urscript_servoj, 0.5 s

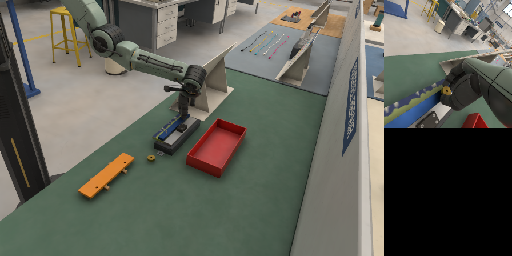R joints 41 33 52 35 -98 -109, 555 -267 76, 1 0 -100, 35 93 0, 20, tips 20 36 148, 31 75 149, 8 75 150, -13 51 68. Torso joints 825. Base. Camera 118 -1179 712, 38 72 -57, 91 -41 10
servoj([0.7151, 0.5813, 0.9082, 0.6123, -1.7063, -1.9097])
rq_move(212)
set_thumb([0.020, 0.036, 0.148])
set_index([0.031, 0.075, 0.149])
set_middle([0.008, 0.075, 0.150])
set_ring([-0.013, 0.051, 0.068])
set_torso([0.825])
set_base([0.000, 0.000, 0.0000])

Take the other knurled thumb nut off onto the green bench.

servoj([0.6590, 0.7595, 0.5896, 0.4863, -1.7737, -2.2769])
rq_move(245)
set_thumb([0.020, 0.044, 0.146])
set_index([0.030, 0.072, 0.148])
set_middle([0.008, 0.071, 0.148])
set_base([0.000, 0.000, -0.0001])
